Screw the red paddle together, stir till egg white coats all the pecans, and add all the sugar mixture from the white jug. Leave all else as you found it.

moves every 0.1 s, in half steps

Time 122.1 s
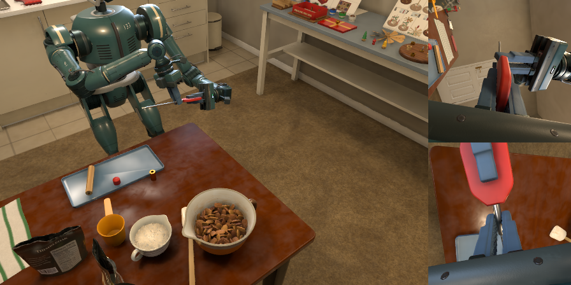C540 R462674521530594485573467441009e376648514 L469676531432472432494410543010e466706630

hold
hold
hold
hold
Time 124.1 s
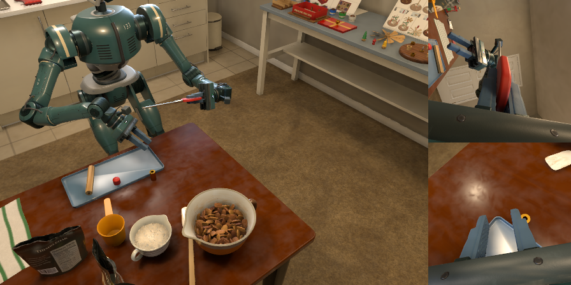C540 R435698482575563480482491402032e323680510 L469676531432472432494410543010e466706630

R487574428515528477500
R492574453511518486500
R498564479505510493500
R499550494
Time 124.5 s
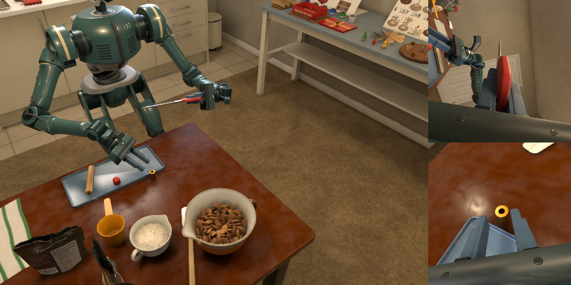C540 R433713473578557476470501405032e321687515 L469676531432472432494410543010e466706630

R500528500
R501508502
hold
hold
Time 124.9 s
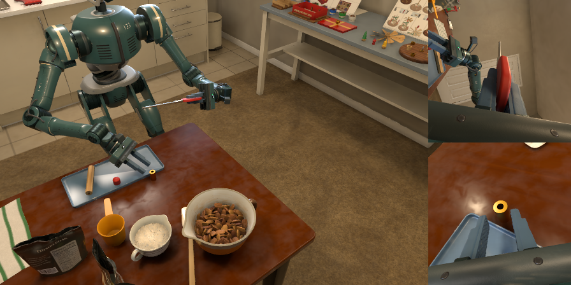C540 R433715473578557475470500405032e321689516 L469676531432472432494410543010e466706630

R513512494
R525522488
R533526486
R531524487
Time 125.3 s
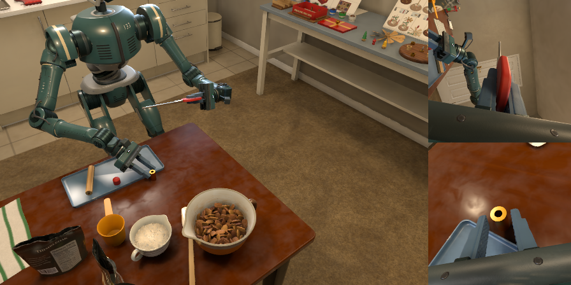C540 R439720471578557476470500405032e326690516 L469676531432472432494410543010e466706630

R525520492
R517512494500500500468
R509504496
hold
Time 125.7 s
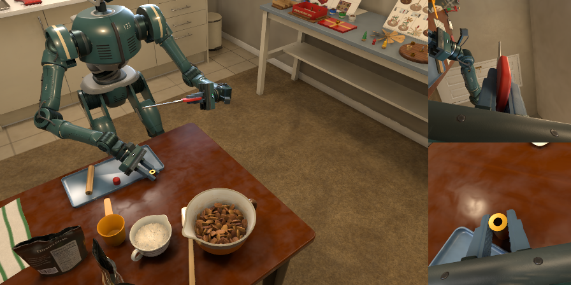C540 R442722469578558476470500405021e331690516 L469676531432472432494410543010e466706630

hold
R499496503
R500468500
R500434500
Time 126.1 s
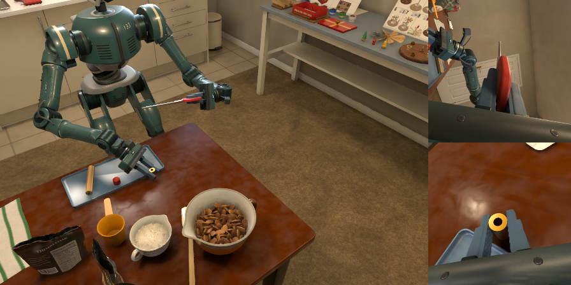C540 R442717469578557476470500405021e331690516 L469676531432472432494410543010e466706630

R496412502508508498500
R489406505522516494500
R480402510541530489500
R473400518560544486500
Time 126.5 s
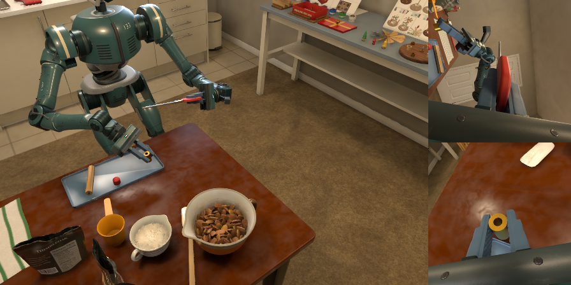C540 R439697471577559476455523414021e329685513 L469676531432472432494410543010e466706630

R469404519568550485500
R469410519572552483500
R469412519572552483500
R469412519572552483500
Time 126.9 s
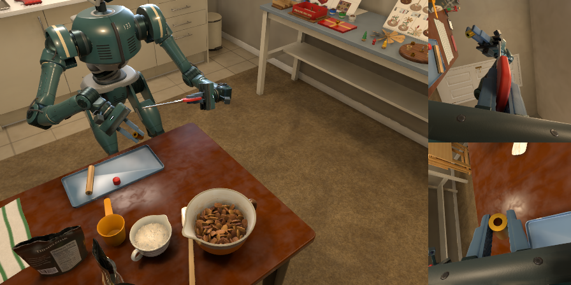C540 R431677476576561478436565460021e329683511 L469676531432472432494410543010e466706630

R470412521572552483500e519488493
R472416520570550484500e523488493
R484432526557542485500
R500452531544532490500
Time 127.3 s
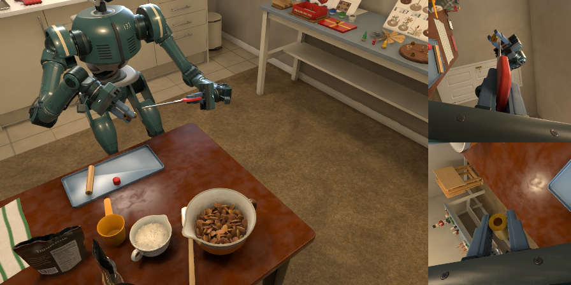C540 R426661481576562482440578516021e333680509 L469676531432472432494410543010e466706630

R514480529524518495500
R520500523508506498500
R514506515
R506504508
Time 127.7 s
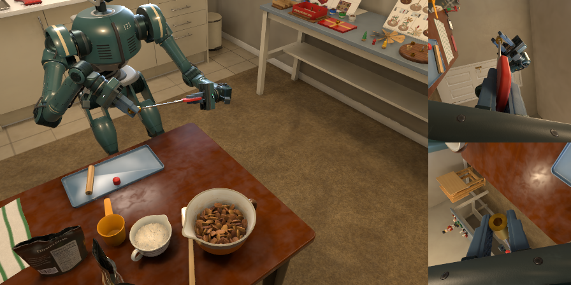C540 R430660485576562482442578525021e337680510 L469676531432472432494410543010e466706630

R504500503
hold
R500500500
hold
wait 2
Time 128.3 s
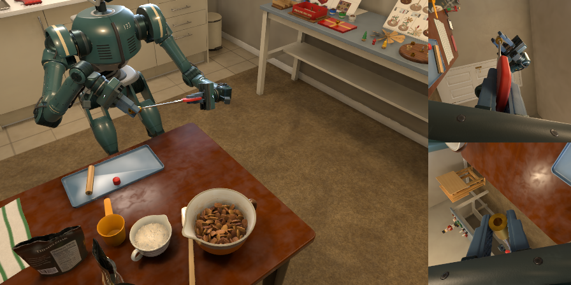C540 R430660486576562482442578524021e337680510 L469676531432472432494410543010e466706630

R505500506502500499500
R514502515503500496500
R523506524
R531512532
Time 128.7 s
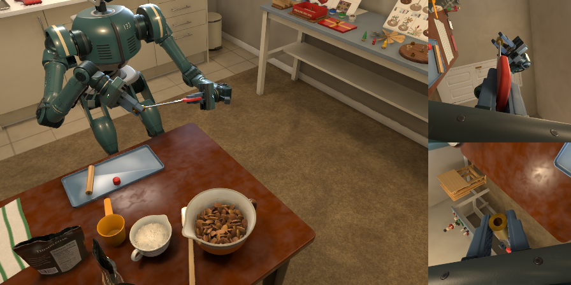C540 R433661489577561483443578525021e339681510 L469676531432472432494410543010e466706630

R549520550
R565526564
R571528572
R569528569
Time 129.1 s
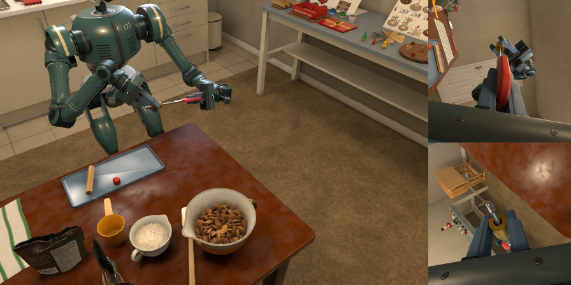C540 R447667503577561483443578525021e348684514 L469676531432472432494410543010e466706630

R557522557
R540516541
R522508523
R509504509
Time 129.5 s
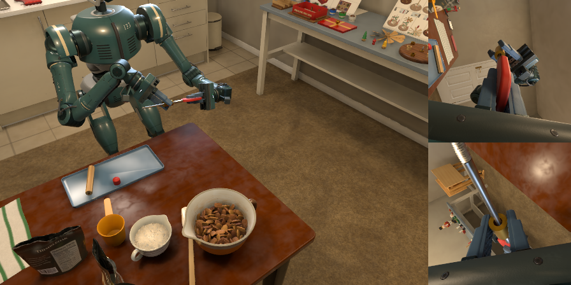C540 R455670511577561483443578525021e355686517 L469676531432472432494410543010e466706630

hold
hold
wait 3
R497500499
hold
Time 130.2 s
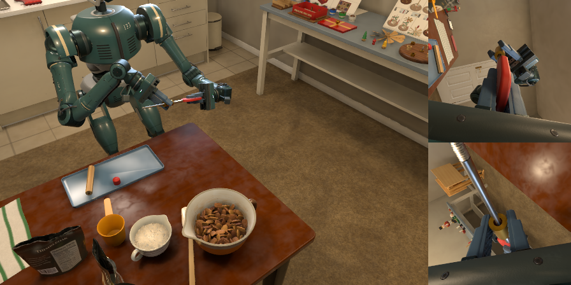C540 R455670511577561483443578525021e355686517 L469676531432472432494410543010e466706630

hold
hold
R504500503
R506502508
R510504511498500501500
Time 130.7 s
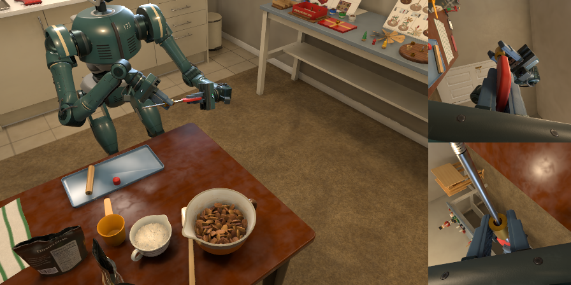C540 R455670512577561483443578525021e356686518 L469676531432472432494410543010e466706630

R511504513
R513506514
R517506516
R525510524
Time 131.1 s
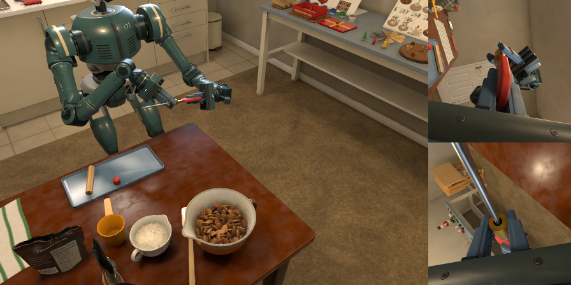C540 R459672515577562482443578525021e358686519 L469676531432472432494410543010e466706630

R529512528
R527510527
R519508520
R511504513
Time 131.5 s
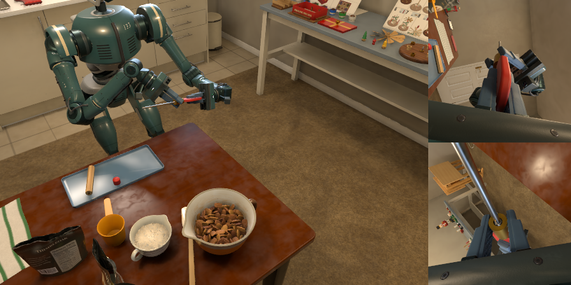C540 R464674520577562482443578525021e363687521 L470676531432472432494410543010e466706630

R504502505500500500513
hold
hold
hold
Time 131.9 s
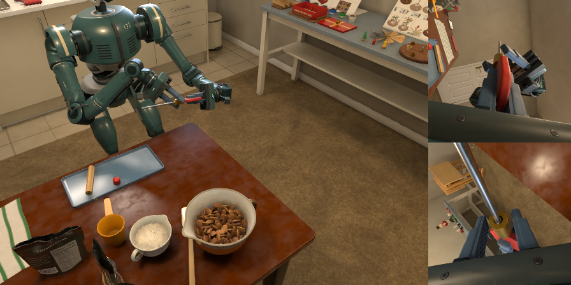C540 R464674520577562482443578525034e363687522 L469676531432472432494410543010e466706630

R496496500
R474480506
R447464510499500503500
R419466506498496510500
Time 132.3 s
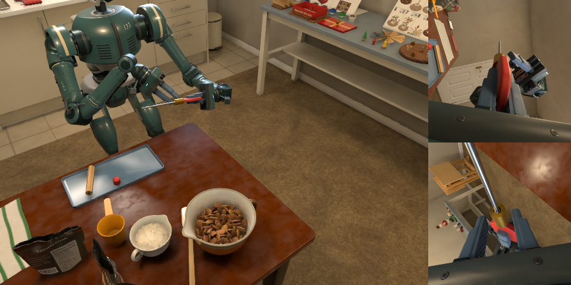C540 R456669522576563482442578524034e361686520 L469676531432472432494410543010e466706630

R397480499495492518500
R385496492490490525500
R381508485487488528508e419468457
R386518471488488530500e407462456
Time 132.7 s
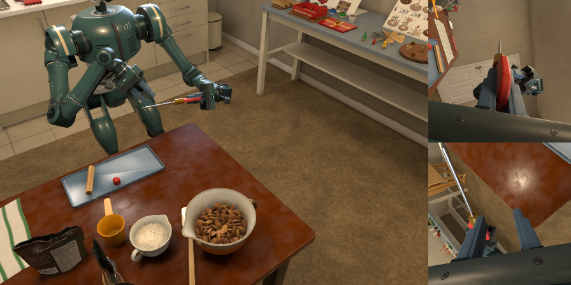C540 R432669519565574482427567514042e348682513 L470676531432472432494410543010e466705630

R395528458489488532500e398454461
R407536441489488532500e403460474
R415542426488488530500
R423548415488486530500
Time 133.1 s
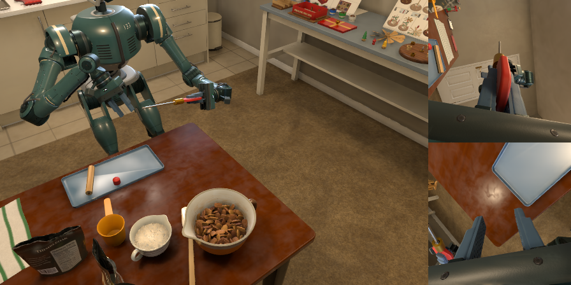C540 R412677505549585480413550501042e327675507 L469676531432472432494410543010e466706630

R430552407487486533500
R434552405487488533500
R434550405488488530500
R432550406487488528500
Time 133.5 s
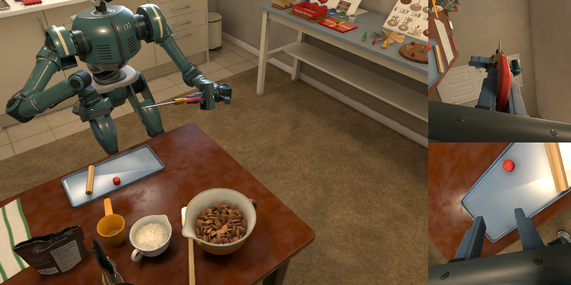C540 R398688484530592476405528489042e316671507 L469676531432472432494410543010e466706630

R432550406486488531500
R434552405486488531500
R438554410487488528500
R451560431491490522500
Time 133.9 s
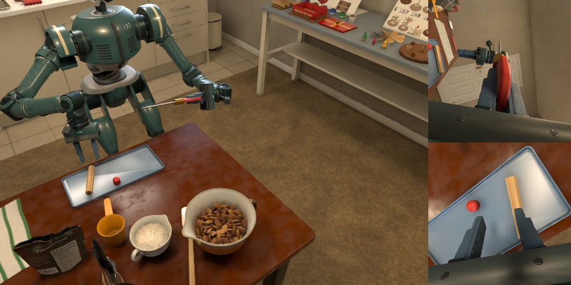C540 R385700465512594469402505478042e310669508 L469676531432472432494410543010e466706630

R466562454494494514500
R485558478495498507500
R495550494
R501528502
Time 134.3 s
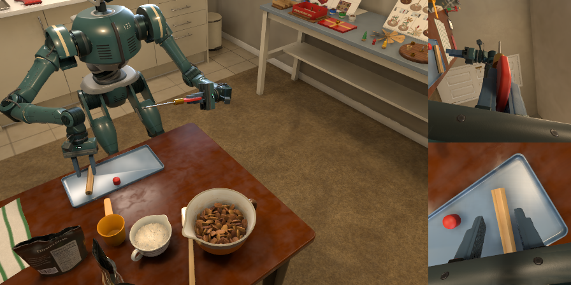C540 R381712460507594467403499477042e309671509 L469676531432472432494410543010e466706630

hold
hold
R500500500
R500504500
R499520494
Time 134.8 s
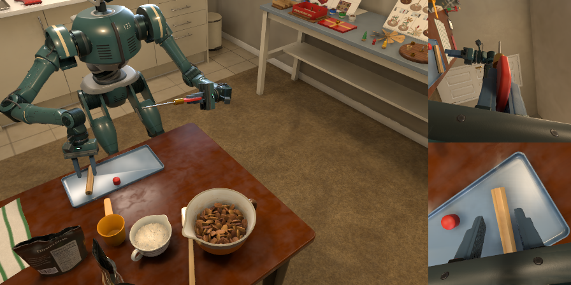C540 R381712460508594467403500477042e309672509 L469676531432472432494410543010e466706630

R501538488502502499500
R500548487
R502546486500502500500
R503536488
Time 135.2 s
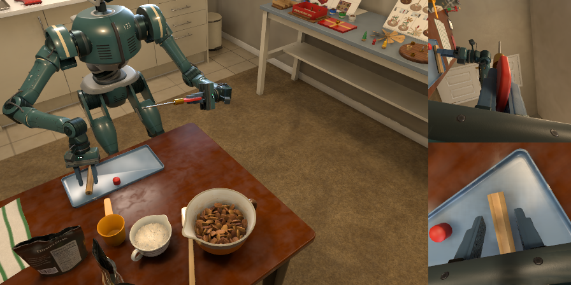C540 R382721458508594467402500478042e311675510 L469676531432472432494410543010e466706630

R501524493500500500460
R498512496500500500460
R500502500499500498461
hold
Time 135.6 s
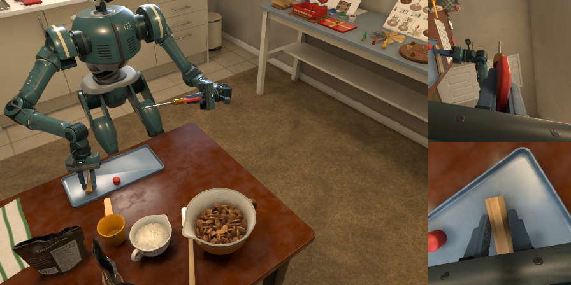C540 R382725457508594467402500478023e311676510 L469676531432472432494410543010e466706630

hold
hold
R500494500
R500468500
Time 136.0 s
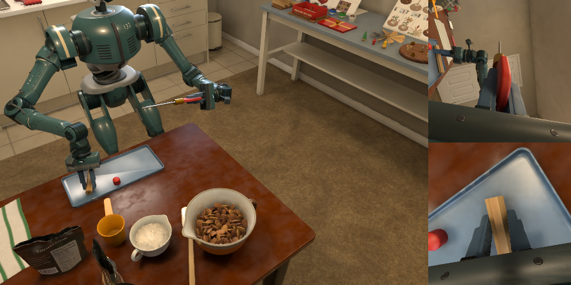C540 R382724457508594467402501478022e311676510 L469676531432472432494410543010e466706630

R502438499501498502500
R508420503499490503500
R515414508496476506500
R529412515493454512500
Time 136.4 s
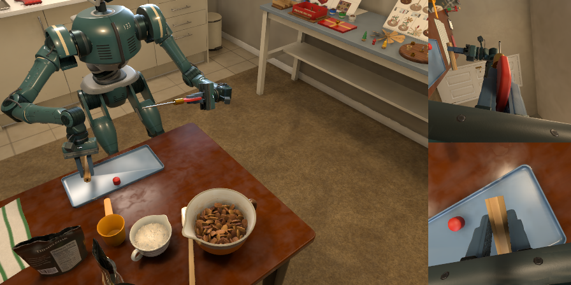C540 R384706458509594466406497465022e312670508 L469676531432472432494410543010e466706630

R544414523492434515500
R552422528491422518500
R552428530489418519500
R553430532489416519500
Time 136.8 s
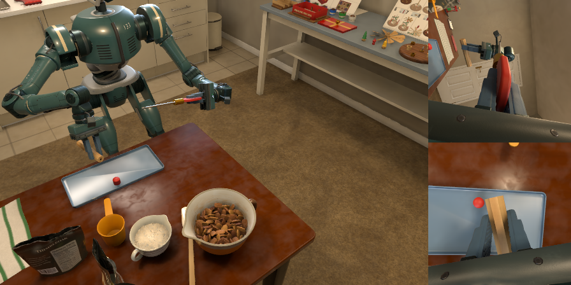C540 R395689464516593466442481421022e317664504 L469676531432472432494410543010e466706630

R553432532489418519500
R552432530487418520500
R552432530487418520500
R551430531489418519500
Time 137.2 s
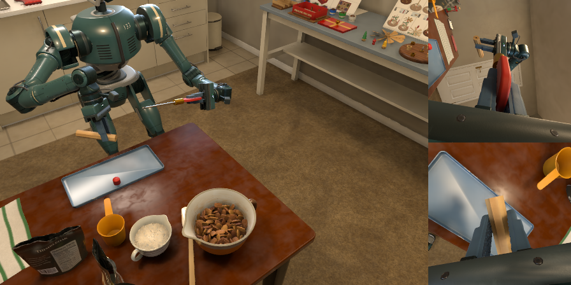C540 R406674471523592469502468405022e325656501 L469676531432472432494410543010e466706630

R552430533489416519500
R552432533489416519500
R552434533489420519500
R551448535490434516500
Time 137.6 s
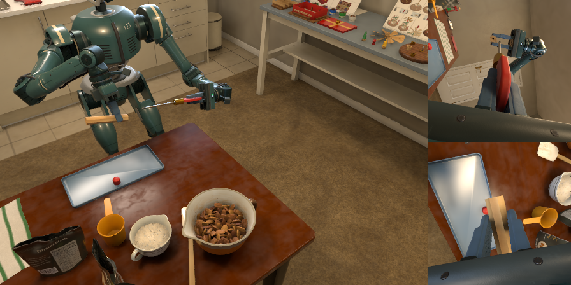C540 R417660478526594476559465427022e336647500 L469676531432472432494410543010e466706630

R549468536493452512500e542458504 Le501500502
R540488532496474506500e529474504
R527500524e517494503
R514506515e512500501
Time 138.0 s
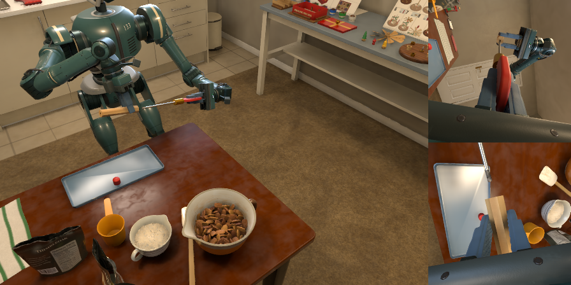C540 R425658485526594478572466439022e344641501 L469676531432472432494410543010e466706630

R505504506
R501502502500500500500
hold
hold
hold
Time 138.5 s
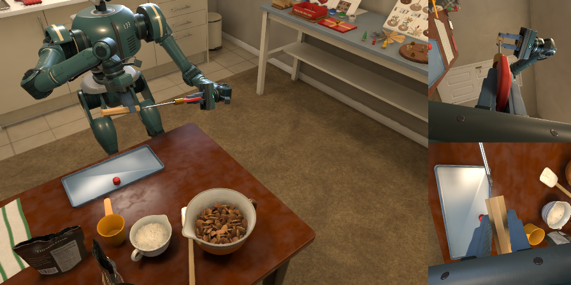C540 R425658485526594478572466439022e344641501 L469676531432472432494410543010e466705630

R504502505498500501500
R512506510
R512506512
R512504510
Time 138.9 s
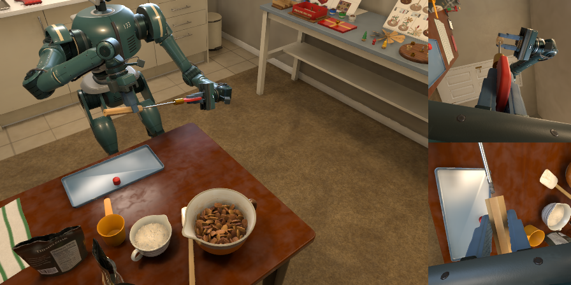C540 R427659487525594477572466439022e346641501 L469676531432472432494410543010e466705630

R508504507
R505504506
R505502506
R505500506
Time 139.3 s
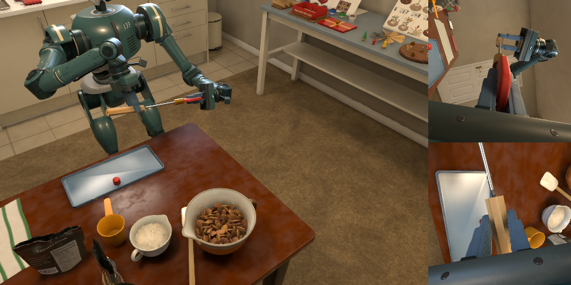C540 R429660489525594478572466439022e347642502 L469676531432472432494410543010e466705630

R502498508498500501500
R501496511496502502500
R503496512
R507500510
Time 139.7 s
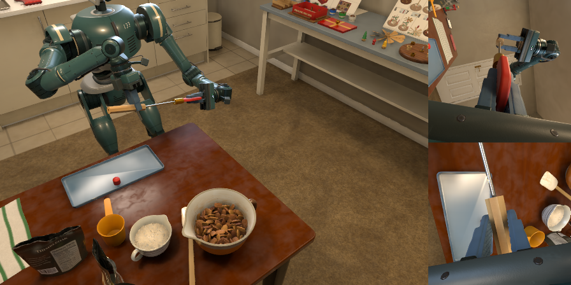C540 R430659491524594476571466439022e348641502 L469676531432471433495410544010e466705630

R511504508502498499500
R510506506504496498500
R506504504
hold
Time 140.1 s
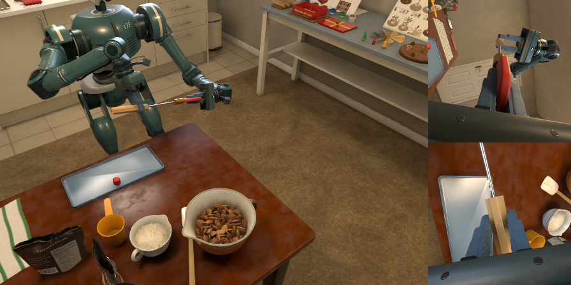C540 R431660492525594478572466440022e349642502 L469676531432471433495410544010e466705630

hold
hold
R510506506504496498500
R521512516505494497500
R540520536505494497500
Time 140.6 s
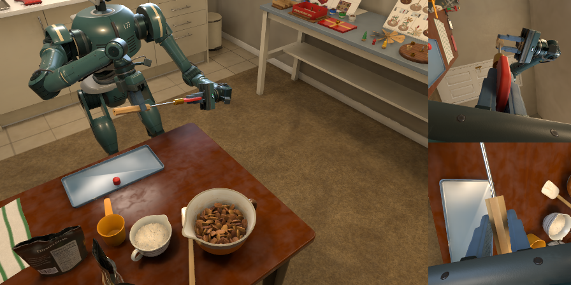C540 R434662493527594480573467441022e351643502 L469676531432472432494410543010e466705630

R558526554
R566528563
R566526566
R555524558
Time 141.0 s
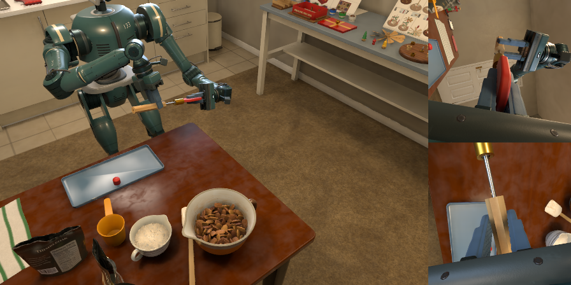C540 R447667506527594482574467441022e362644506 L470676531432472432494410543010e466705630

R543518543
R529512528
R518508518
hold
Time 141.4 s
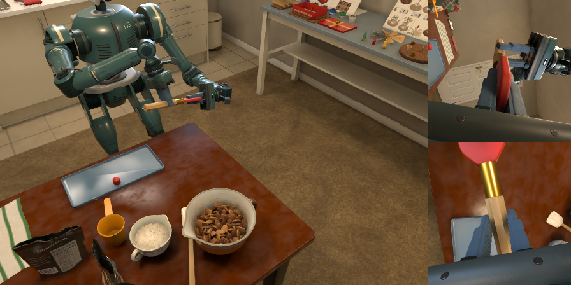C540 R454670513528594482574467441022e369645509 L470676531432472432494410543010e466705630

R502502504500500500520
hold
hold
hold
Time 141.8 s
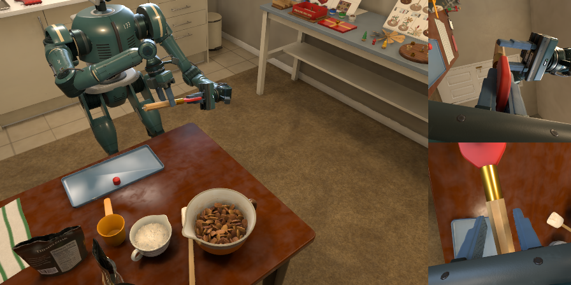C540 R454671514528594482574467441042e369645510 L469676531432472432494410543010e466705630

R498496501
R489472505
R476450510501496502500
R444456509500482504500
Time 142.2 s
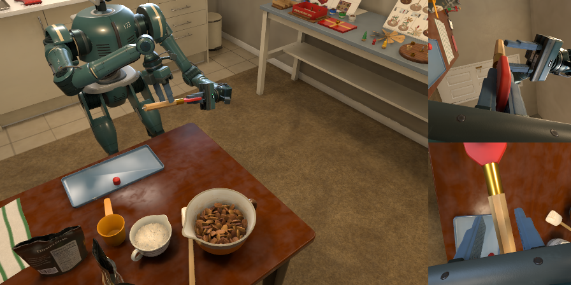C540 R451665515527595482574467442042e368642509 L470676531432472432494410543010e466705630

R415480504500466509500e427482469
R403502494502460513500e415490468
R408516485501458515500e416490474 L500498500503502505500
R419530466501454515500e421500480 L500498500519508522500
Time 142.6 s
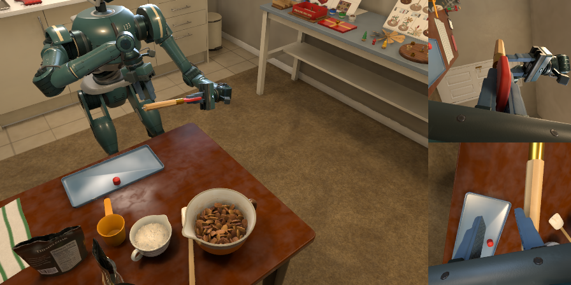C540 R433664513524596489590474465042e352640503 L470676531432472432496410542010e466705630

R427544446502454513500e426516485 L500500500539516539500e503500505
R441558429502454513500 L500502500556524555500
R451562417501454515500 L499500498564528567500
R457564412501454515500 L502500499568528571500
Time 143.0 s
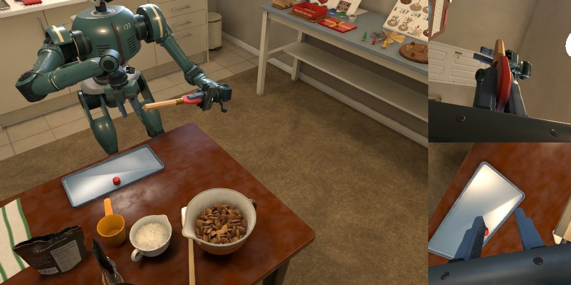C540 R420675499516599496599484498042e339644500 L469676531432471432536407504010e469704632

R459564411500456513500 L500500500570530570500
R461562410499456512500 L498498501570530570500
R462562412499456512500 L500500500570530570500
R462564412499456512500 L501500502570530570500
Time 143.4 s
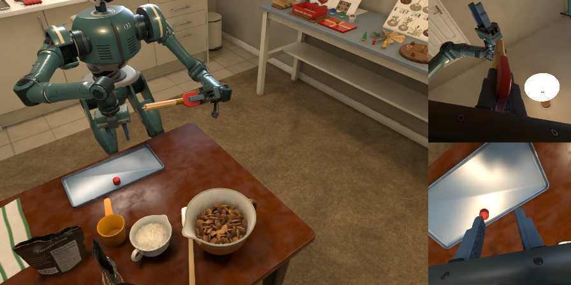C540 R411689479507600500595493530042e336648500 L469676531432471432571449451010e474701635

R464568417499460512500 L501500502570530570500
R471570436497468508500 L500498500570530570500
R483568460498480505500 L500498500567530570500
R493560481499490503500 L500500500561526561500
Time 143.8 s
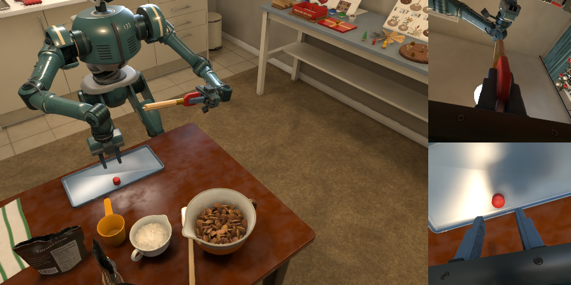C540 R405704465500600501586499551042e339653501 L469676531432471432565520427010e479696638

R500548496498496501500 L500500500549520550500
R500526500 L498498501527512529500
hold
hold
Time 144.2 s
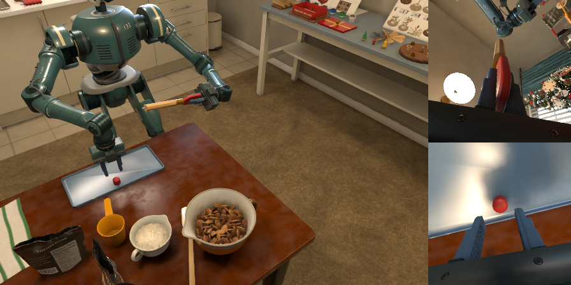C540 R405711464500600500585500553042e339655501 L469676531432471432549551429010e481694639

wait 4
L498498501
hold
L500498500
hold
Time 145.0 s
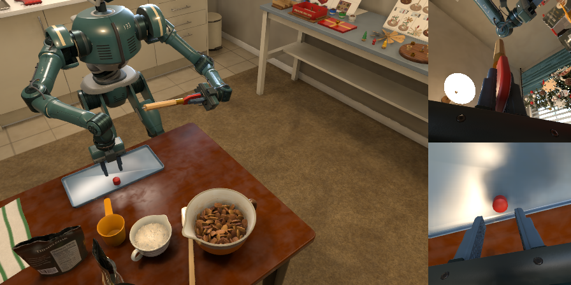C540 R405711464500600500585500552042e339655501 L469676531432471432550550429010e481694639

R500504500
R501524502
R500546504
R499556503
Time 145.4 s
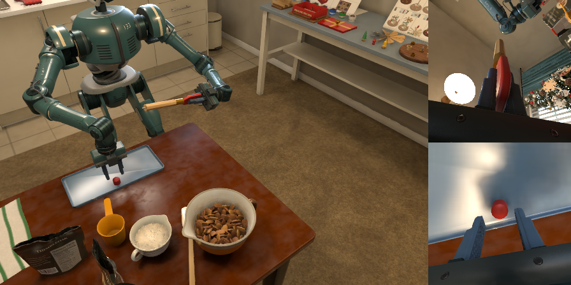C540 R405717465500600500585500552042e339657502 L469676531432471432550550429010e481694639

R501554502
R503540501
R501526502500500500460
R498512501500500500460
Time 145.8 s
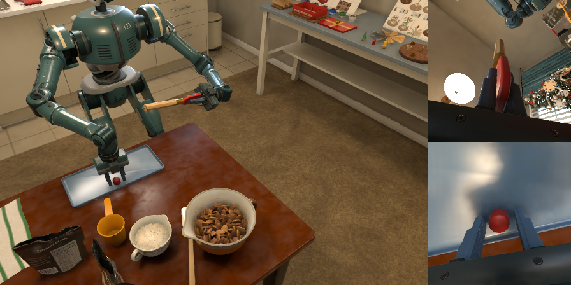C540 R405725465500600500585500552037e341661503 L469676531432471432550550429010e481694639

R500504500500500500460
hold
hold
hold
R500494500
